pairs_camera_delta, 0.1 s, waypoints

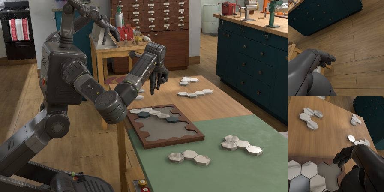R 46 -31 1536, -5 93 35, 26 -33 91, 60, tips 15 9 125, 24 84 126, 6 84 125, -10 40 66, -22 39 60. L -214 -354 2230, 3 94 34, -79 23 -56, 96, tips 15 12 123, 21 -106 124, 4 -106 125, -13 -107 122, -28 -104 102. Base. Camera 640, -3 -94 -34

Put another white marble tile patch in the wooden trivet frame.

R: position x=+12 y=-2 z=+14 rotation rx=+0.3 ry=+0.2 rz=-0.4 grip=+4 thumb thumb_x=+0 thumb_y=-2 thumb_z=+0 index index_x=+0 index_y=+2 index_z=+0 middle middle_x=+0 middle_y=+3 middle_z=+0 ring ring_x=+0 ring_y=+0 ring_z=+0 little little_x=+0 little_y=+0 little_z=-1 | L: position x=+0 y=+0 z=+0 rotation rx=+0.1 ry=+0.1 rz=+0.1 | base forward=+0 left=+0 turn_left=+0.0
